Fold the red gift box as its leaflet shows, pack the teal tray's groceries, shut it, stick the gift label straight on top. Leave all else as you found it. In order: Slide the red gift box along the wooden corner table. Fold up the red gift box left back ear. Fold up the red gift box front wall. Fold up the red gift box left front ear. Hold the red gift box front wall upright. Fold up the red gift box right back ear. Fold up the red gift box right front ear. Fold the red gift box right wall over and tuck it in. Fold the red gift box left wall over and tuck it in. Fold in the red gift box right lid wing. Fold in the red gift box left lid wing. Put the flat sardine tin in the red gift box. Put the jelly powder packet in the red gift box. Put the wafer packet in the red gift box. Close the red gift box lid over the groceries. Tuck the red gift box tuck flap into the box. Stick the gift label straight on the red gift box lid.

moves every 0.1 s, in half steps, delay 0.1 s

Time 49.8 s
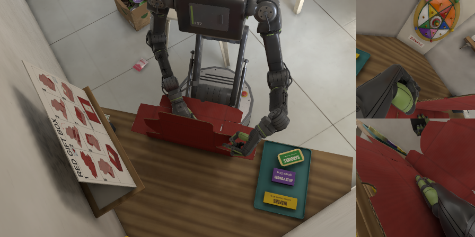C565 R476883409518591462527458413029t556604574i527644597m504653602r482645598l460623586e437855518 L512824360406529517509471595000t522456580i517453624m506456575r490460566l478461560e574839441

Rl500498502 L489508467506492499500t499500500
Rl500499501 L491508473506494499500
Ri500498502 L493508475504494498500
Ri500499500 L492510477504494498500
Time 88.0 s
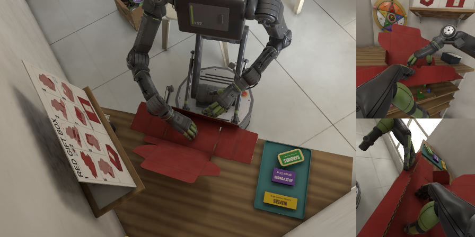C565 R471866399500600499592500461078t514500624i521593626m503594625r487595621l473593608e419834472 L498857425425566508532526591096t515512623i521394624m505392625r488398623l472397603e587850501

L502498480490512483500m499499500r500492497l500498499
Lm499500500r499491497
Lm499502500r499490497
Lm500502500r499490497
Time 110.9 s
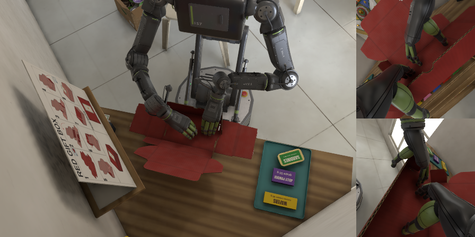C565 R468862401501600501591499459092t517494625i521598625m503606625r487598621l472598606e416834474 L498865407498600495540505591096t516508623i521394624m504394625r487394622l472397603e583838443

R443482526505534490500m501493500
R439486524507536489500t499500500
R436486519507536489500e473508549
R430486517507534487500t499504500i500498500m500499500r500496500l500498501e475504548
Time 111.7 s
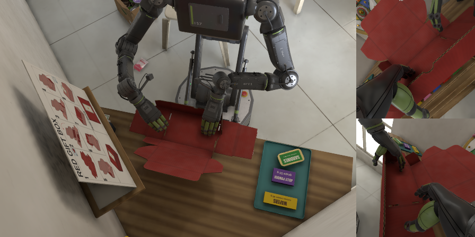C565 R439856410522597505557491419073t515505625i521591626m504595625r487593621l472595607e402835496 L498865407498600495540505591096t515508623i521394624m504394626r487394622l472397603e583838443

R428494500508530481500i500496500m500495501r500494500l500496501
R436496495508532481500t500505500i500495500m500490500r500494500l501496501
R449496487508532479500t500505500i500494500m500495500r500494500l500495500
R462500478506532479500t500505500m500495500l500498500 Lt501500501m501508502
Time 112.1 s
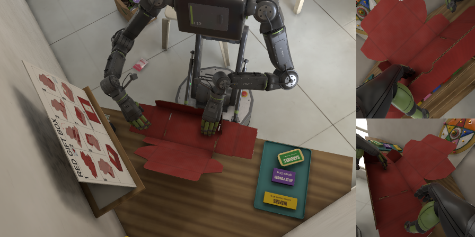C565 R424854409538592503535489407065t515507624i521587625m504586625r487586621l473586610e400834500 L497865407498600495540505591096t515508623i521394624m504394625r487394622l472397603e583838443

R477504467506530481500t500506500l499500499
R486510456506530481500t501518499i500492500m500494500l499502498
R492516445504532478500t500505500i500496500m500498500
R494522443502530480500t500496500i500501500l499503499
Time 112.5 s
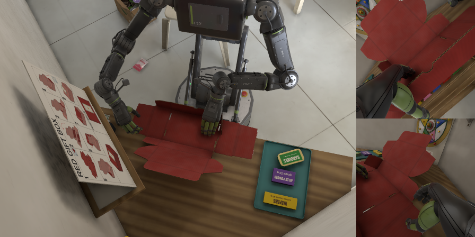C565 R420856401552585497510490401047t516519624i521580625m504582625r487583621l473583611e404836497 L497865407498600495540505591096t516508623i521394624m504394625r487394622l472397603e583838443

R496524445502524484500i500504500l500501499 Lm501508502
R503520456501518488500
R519514472
R532508483
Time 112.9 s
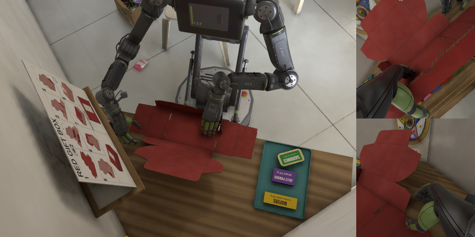C565 R420860390561579489493491401055t515512624i521582625m504582625r487583621l473584609e408838491 L497865407498600495540505591096t516508624i521394624m504394625r487394622l472397603e583838443

R540506486
R535498496502502496500
R523484514507504489500
R511476527514506481500
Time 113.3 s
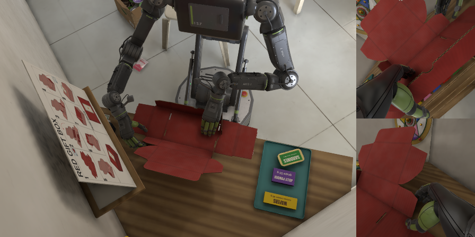C565 R427861389562578489492493401056t515511624i521582625m504582625r487583621l473584609e411840491 L497865407498600495540505591096t516508624i521394624m504394625r487394622l472397603e583838443

R507474527519510474500
R510478523521512472500t500501500i500498500m500499500r500499500l500499500
R512482519521514472500
R514482516521516472500i501497500 Lt499500499
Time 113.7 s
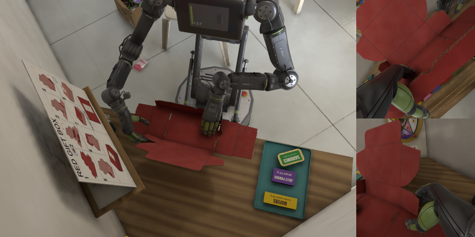C565 R429856394575566493483509402056t515511624i520583625m504582625r488582621l473584609e410840494 L497865407498600495540505591096t516508624i521394624m504394625r487394622l472397603e583838443

R520480516521518474500
R527480515520522478500t500503500m500499500r500494500l500495500e517516514 Lt499500500m501507503
R535478512518526482500t500512499i500494500m500497499 Lt500499501
R546478507517528488500t501521497i500490499m500494499
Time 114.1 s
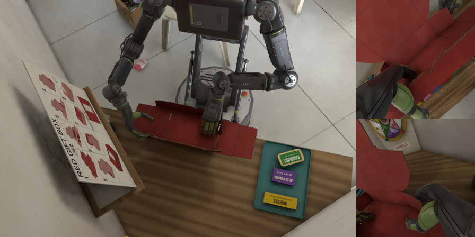C565 R434851397584553489471528408053t515513624i521582625m504581625r488579621l473581609e413843497 L497865407498600495540505591096t515509623i521394624m504394625r487394622l472397603e583838443

R554480502513528491500t501521496i499489499m500494499
R561486492509526495500t499492501i500501500m500501501r500503500l500503500
R566496481502524496500i500506501
R567504473498522496500i500507501m500503501 Lt500500499
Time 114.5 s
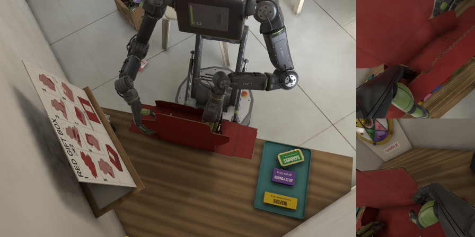C565 R445847396583550475454536419037t515526623i520576625m504579625r487578621l473580609e421847497 L497865407498600495540505591096t515507624i521394624m504393626r487394622l472397603e583838443

R568512467498522498500i501503500 Lt500501499m503507502
R564524463502524498500i501499500e560516484 Lm504507502
R561538460506528499500i501496500m501496500e546510487 Lt501500500
R550540467506524499500m501495500e529506489 Lm505507502
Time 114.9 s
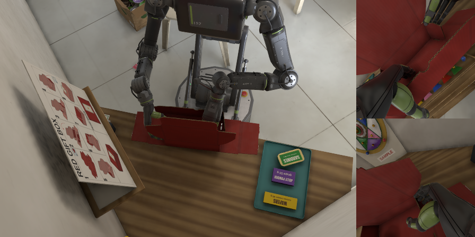C565 R454849389576549457438535430054t514515624i522586625m504583626r487579621l473582609e432851495 L498865407499600495539505592096t515508623i521394624m501394625r487394622l472397603e583838443

R532524481i499492501e515502494 Lt501499501
R512504503502494498500i498489501e492498501 Lm506507502
R495484528500480498500i498485500m500498499 Lm506506502
R482474540498474498500t501496500i498487500m500503500r500505500l500503500 Lm507506502
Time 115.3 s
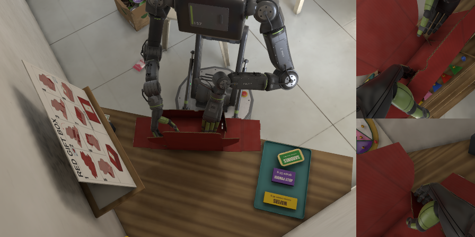C565 R457852387573549453434536435055t514514624i522590626m505579626r487579621l473582609e430850496 L498865406499600495539505592096t516508624i521394624m502395625r487394622l472397603e583838443

R474474539496476498500i499487499m499505499
R464486532496478498500t500494500i500496499m499507500r500505500l500505500 Lt499500500m507505502
R449496529494478497500i500501500 Lt499501499
R441498528494482497500t500493500i500510501m500506501r500506500l500506499
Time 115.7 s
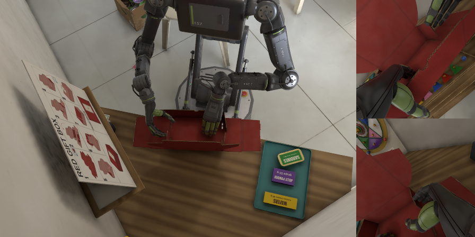C565 R452847395581547465446535423056t515510625i520577625m504584625r487585621l472586609e418847502 L498865406499600495539505592096t516507624i521394624m505394625r487394622l472397603e583838443

R447496531494488497500t500495500i500511500m500505500
R462492540494494495500t500492500i501513500m500508500r500508500l500507498 Lm503506502
R474486558491498493500
R482484575485502492500t500492500i500509500m500508500r500508500l500506498
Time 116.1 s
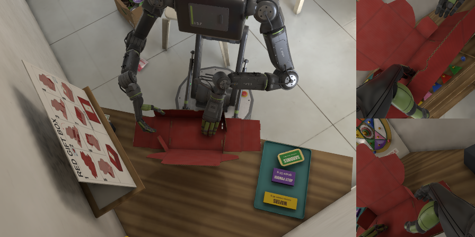C565 R441846403585543469453533418074t515502625i521591626m504592625r487592621l472593608e412845513 L498865407498600495539505592096t515508623i521394624m507394625r487394622l472397603e583838443

R487486587483506492500l500505498 Lm501505502
R490494593481506492500t500492500i500506500m500508500r500508500l500506497
R492504596479506492500i500505500
R494510596479506492500t500493499i500507499m500508500r500508500l500506497 Lm500506502
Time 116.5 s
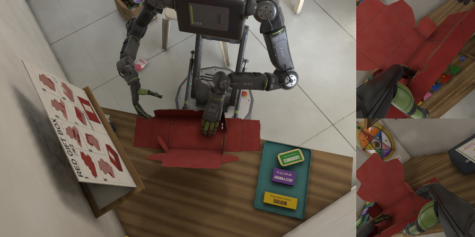C565 R439843423586533460452524416091t515493624i521599626m504600625r487601621l472599605e417844539 L498865407498600495540505592096t515508623i521394624m507393625r487394622l472397603e583838443

R500516595481506492500i500505499 Lm500506502
R511522590483508494500i500503499e579476605 Lm499506502
R526530581486510497500 Lm499507502
R534534562490510499500t500499500
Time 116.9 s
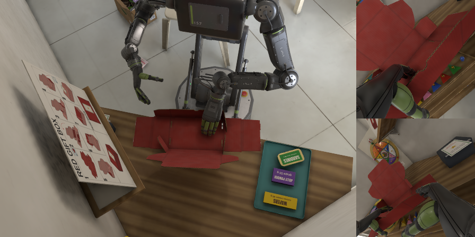C565 R440847443584522451447514416096t515489623i521605625m504606625r487607621l472604603e433838562 L498865407498600495540505592096t515508623i521394624m505393625r487394622l472397603e583838443

R534534538494510499500
R539530516502508500500 Lm499508502
R546524501508506503500 Lm499508503
R543514494510504503500
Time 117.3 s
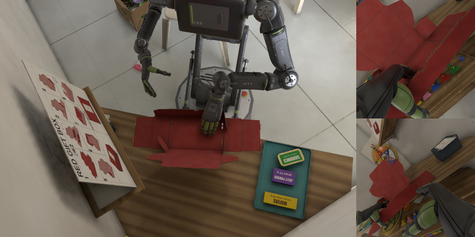C565 R448853451580522444441512420096t515488623i521605624m504606625r487607621l472604603e446836568 L498865407498600495540505591096t515508623i521394624m505392625r487394622l472397603e582838443

R523506494 Lm499509503
hold
R500500496500500500500
hold
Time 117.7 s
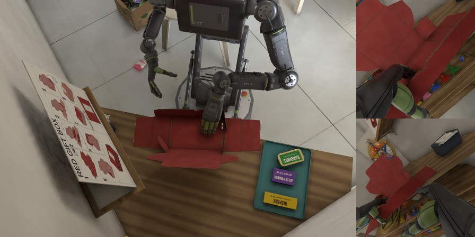C565 R452855450579524444440514421096t515488623i521605624m504606625r487607621l472604603e448836569 L497865407498600495541505591096t515508623i521394624m504393625r487394622l472397603e582838443

Lm499509502
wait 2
R501500494 Lm499510502
hold
R501500494
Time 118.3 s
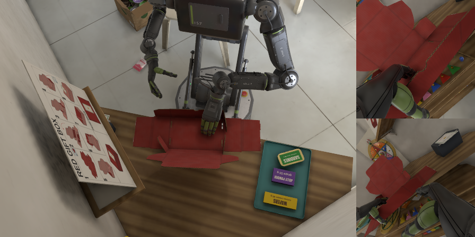C565 R452854450579524444440514421096t515488623i521605624m504606625r487607621l472604603e448836568 L497865407498600495541505591096t515508623i521394624m504393625r487394622l472397603e582838443

hold
hold
hold
hold
Lt501500500
Lm499511502
hold
hold
Lm499511503
Lt500499500
hold
hold
Lt499500500
hold
hold
Lm499512502
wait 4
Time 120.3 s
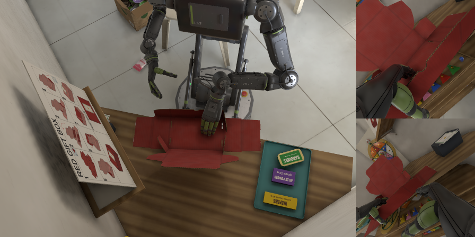C565 R452854450579524444440514421096t515488623i521605624m504606625r487607621l472604603e448836568 L497865407498600495541505591096t516509623i521394624m504393625r487394622l472397603e583838443

hold
hold
hold
hold
hold
hold
hold
Lm500512502
hold
Lt501500500
Lm500512503
hold
hold
hold
Lt500499500
hold
Lt499500500m499512502
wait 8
R485500466500486500500
R471500435500472500500
R465498416500468500500
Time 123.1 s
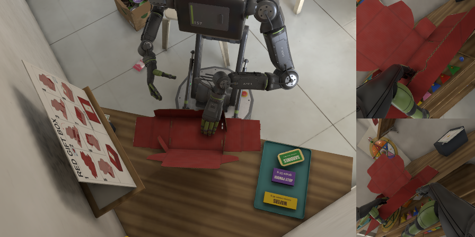C565 R449855443584524452448514416096t515488623i521605624m504606625r487607621l472604603e438841560 L497865407498600495541505591096t515509623i521394624m504393625r487394622l472397603e582838442

R473498415502472500500
R484496422504480502500
R493496431504482502500
R500496442502478502500
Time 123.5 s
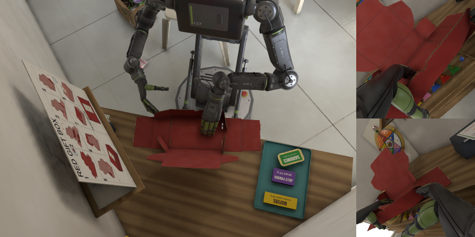C565 R445854427592525469464515408096t515488623i521604625m504606625r487607621l472604603e422846539 L497865407498600495541505591096t515509622i521394624m504394625r487394622l472397603e582838442

R507498450502474502500i500502499
R515496457504470504500i500503499
R520496462504468504500 L506520505
R527494471504468504500i501504499
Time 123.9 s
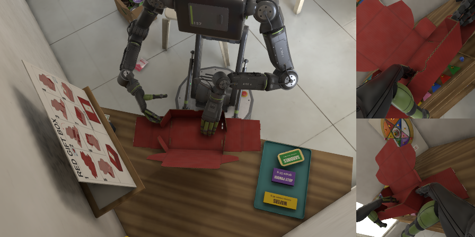C565 R448854419596527490486516402096t515488623i521605624m504606625r487607621l472604603e414846521 L497865407498600495541505591096t515509622i521394624m504394625r487394622l472397603e582838442

R534494481504468504500i501503499 Lt501499500m500511503
R537494490502466504500 Lm500510503
R539496494502464504500
R536496502502464504500i501500500
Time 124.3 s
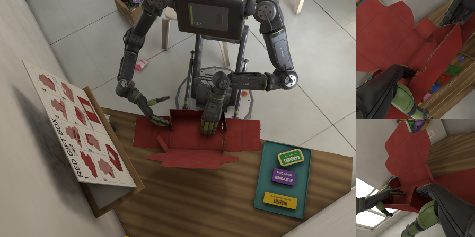C565 R455853417594529515510518402096t515488623i521608623m504606625r487607621l472604603e411844508 L497865407498600495541505591096t516508622i521394624m504395625r487394622l472397603e582838442

R529496509502466504500
R524498517502466504500i501499501 Lm499509503
R522498522502468504500 Lt499500501
R514498516502480504500i500498501
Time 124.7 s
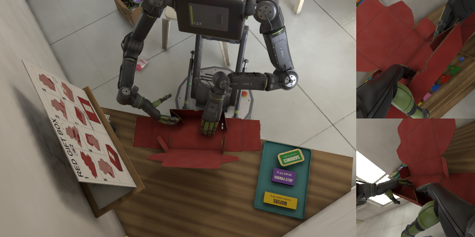C565 R460853422587531539534520408096t515488623i522607624m504607625r487607621l472604603e410842499 L497865407498600495541505591096t516508623i521394624m504395626r487394622l472397603e582838443

R504500502500494502500
R493500489500514498500i500499500 Lm500509502
R486500480498530496500 Lm500509502
R480502480498536496500 Lm500508502
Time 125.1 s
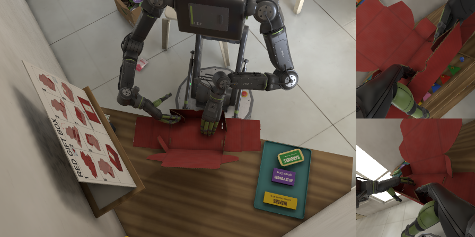C565 R459853420590531532527519406096t515488623i522606624m504607625r487607621l472604603e411843502 L497865407498600495541505591096t516508623i521394624m504395626r487394622l472397603e583838443

R476500483498534496500
R467500492498534496500i499500500
R460502502498534496500
R455502505498526498500
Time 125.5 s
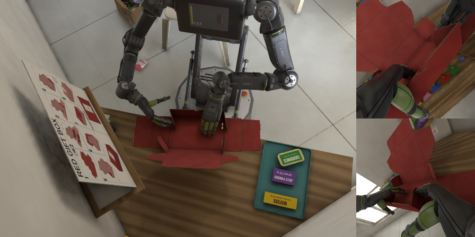C565 R452853417596529507502518402096t515488623i521606624m504607625r487607621l472604603e411845512 L497865407498600495541505591096t516508623i521394624m504394626r487394622l472397603e582838443

R457498506498518502500 Lm500507502
R463482504493508513500
R471468507488500523500
R475462507485496531500
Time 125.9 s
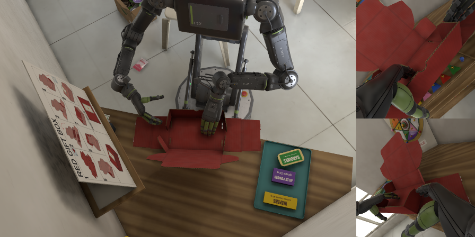C565 R443850418593537498493511401096t515488623i521605624m504607625r487607621l472604603e408843517 L497865407498600495540505591096t516508623i521394624m504394625r487394622l472397603e582838443

R479468506485494533500
R480478500486496533500e478484500
R481488494488498535500e482486496
R485492486490500537500
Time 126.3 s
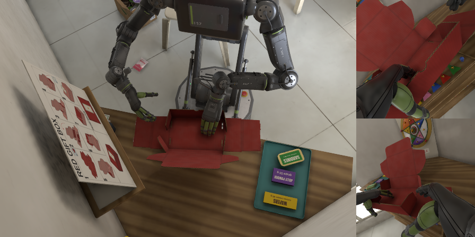C565 R438846419581559496495500400096t515488623i521605624m504607625r487607621l472604603e402839517 L497865407498600495540505591096t516508623i521394624m504394625r487394622l472397603e582838443

R490492479492500535500 Lm500507502
R493490471496502536500
R495490467496502538500
R496492465498500538500
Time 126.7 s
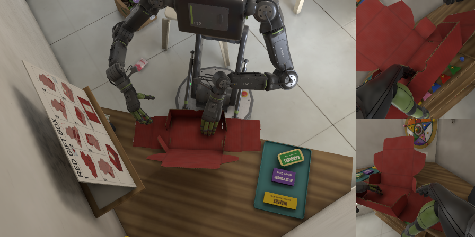C565 R435845413561579492495494400096t515488623i521605624m504607625r487607621l472604603e398835512 L497865407498600495540505591096t516508623i521394624m504394625r487394622l472397603e582838443

R496494463500500536500
R492494459500500536500
R488498457502498536500 Lm500506502
R486504456504494537500
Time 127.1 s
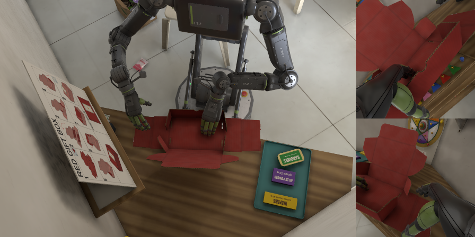C565 R432845405538592493498494400096t515488623i521605624m504607625r487607621l472604603e396831500 L497865407498600495540505591096t516508623i521394624m504394625r487394622l472397603e582838443

R485510456506494537500
R483514456510492535500
R483520454513490533500
R485524452515490532500
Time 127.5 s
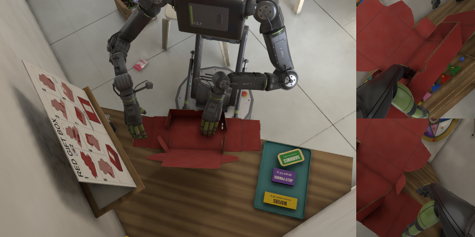C565 R426849396512599502506501400096t515488623i521605624m504607625r487607621l472604603e398826486 L497865407498600495540505591096t516508623i521394624m504394625r487394622l472397603e582838443

R487524454517490528500
R493514471510492517500
R499504490
R500500500500500500500 Lm499505502
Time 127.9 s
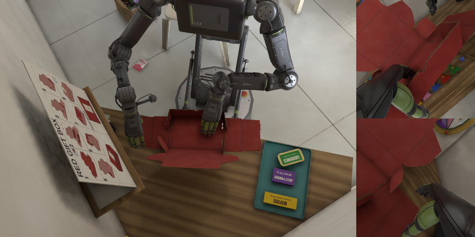C565 R424852390498599511510511401096t515488623i521605624m504607625r487607621l472604603e401823477 L497865407498600495540505591096t516508623i521394624m504394625r487394622l472397603e582838443

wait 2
R502498500
hold
R502498502
Lm500505503
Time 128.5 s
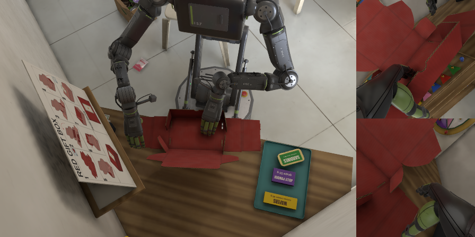C565 R424852390499599511510511401096t515488623i521605624m504607625r487607621l472604603e400823477 L497865407498600495541505591096t516508623i521394624m504394625r487394622l472397603e582838443

hold
R502500500
hold
Lm500504502
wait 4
Lt500500499
hold
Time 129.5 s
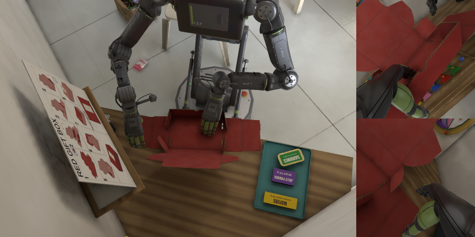C565 R424852390499599511510511401096t515488623i521605624m504607625r487607621l472604603e400823477 L497865407498600495540505591096t516508623i521394624m504394626r487394622l472397603e582838443

Lt501500500
Lm500504501
hold
hold
Lt499500500
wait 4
Lm500504503
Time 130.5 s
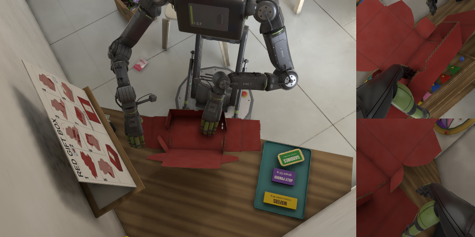C565 R424852390499599511510511401096t515488623i521605624m504607625r487607621l472604603e400823477 L497865407498600495540505591096t516508623i521394624m504394625r487394622l472397603e582838443

hold
R502508500
R504534498502504500500
R504556498504508500500
R504550498 Lm499504502
R502536500
